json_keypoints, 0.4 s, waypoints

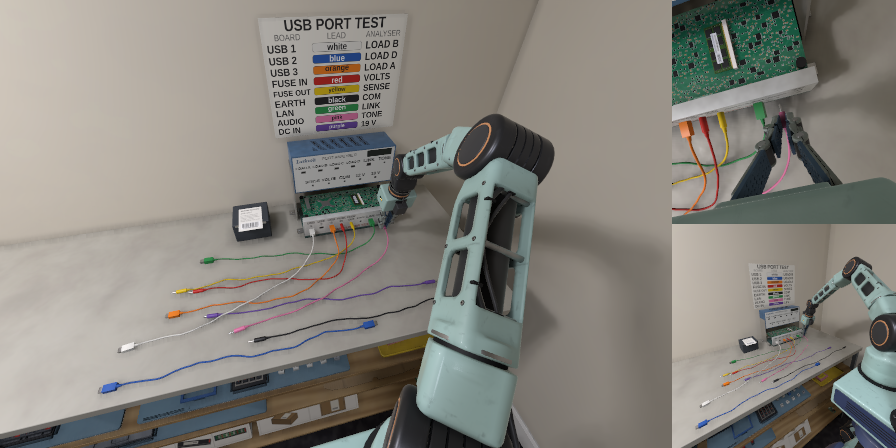R 668 -220 907, 31 1 -95, 0 -100 0, 9. Base. Camera 1 115 1554, 72 -18 -67, -24 -97 0
{"arm": {"points": [631.3, -220.7, 1020.9, 668.1, -205.6, 906.8, 668.2, -234.5, 906.7]}, "base": [0.0, 0.0, 0.000]}

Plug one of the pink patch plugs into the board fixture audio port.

{"arm": {"points": [637.3, -219.8, 1020.7, 674.9, -209.1, 906.8, 675.0, -229.5, 906.7]}}
